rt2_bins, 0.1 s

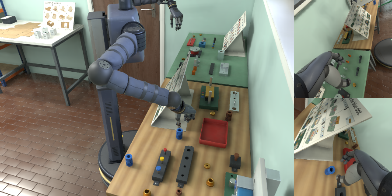R 260 -460 910, 1 0 -100, 78 63 1, 45, tips 15 17 124, 24 77 125, 7 77 126, -10 40 66, -21 39 60. L 416 400 1094, 0 0 -100, -33 94 0, 57, tips 15 -11 124, 24 -82 125, 6 -83 126, -10 -40 66, -21 -40 59. Base. Camera -6 -1329 1672, 9 82 -56, 99 -13 -4

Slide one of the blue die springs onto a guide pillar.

0 126 131 122 128 128 128 137 128 128 128 128 128 128 128 128 128 128 128 128 128 128 128 128 128 128 128 128 128 105 128 128 128 128 128 128 128 128 128 128 128 128 128 128 128 128 128 128
